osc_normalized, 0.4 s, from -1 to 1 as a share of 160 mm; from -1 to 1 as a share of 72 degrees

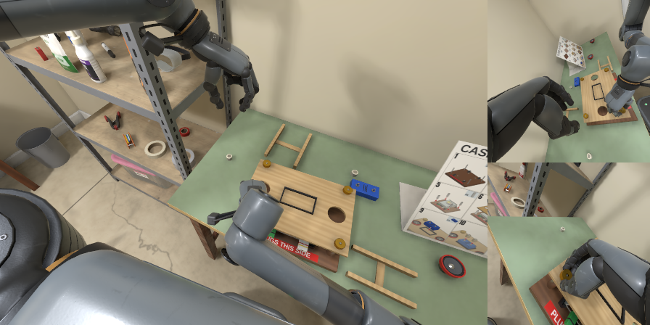R 374 104 929, -1 0 -100, 94 33 -1, 16, tips 16 30 123, 25 63 125, 6 60 123, -14 43 56. L 469 177 1198, -1 0 -100, -34 94 0, 32, tips 17 -22 123, 26 -71 125, 6 -71 125, -13 -40 66. Base. Camera 119 24 1493, 57 20 -80, 34 -94 0

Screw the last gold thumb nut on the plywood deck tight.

[-0.010, 0.002, 0.007, -0.004, -0.005, -0.413, 0.99, 0.000, 0.000, 0.000, 0.000, 0.000, 0.000, 0.000, 0.000, 0.000, 0.000, 0.000, 0.000, 0.000, 0.000, 0.000, 0.000, 0.000, 0.000, 0.33, 0.000, 0.000, 0.000, 0.000, 0.000, 0.000, 0.000, 0.000, 0.000, 0.000, 0.000, 0.000, 0.000, 0.000, 0.000]
